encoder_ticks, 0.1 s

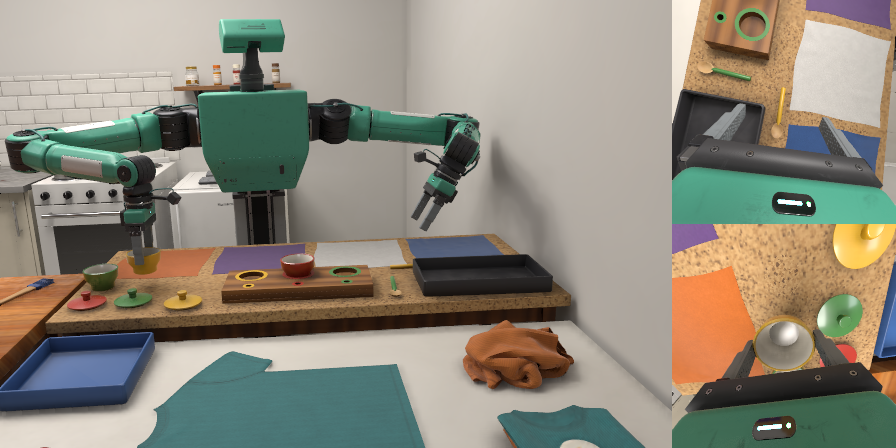R joints 82 63 -91 122 -98 85 -26, 476 -296 86, 0 -1 -100, 100 -10 1, 83. L joints 54 79 -56 105 112 -80 105, 492 406 130, -4 -50 -86, -100 10 -1, 110. Torso joints 661. Base. Camera 1919 -21 503, -96 14 -25, 15 99 -3
2976,2770,1013,3436,928,3017,1757,83,2659,2949,1409,3238,3325,1135,3244,110,661,0,0,2048

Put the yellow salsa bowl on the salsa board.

3004,2729,1039,3433,965,3059,1791,78,2659,2948,1408,3237,3325,1135,3244,110,661,0,0,2048
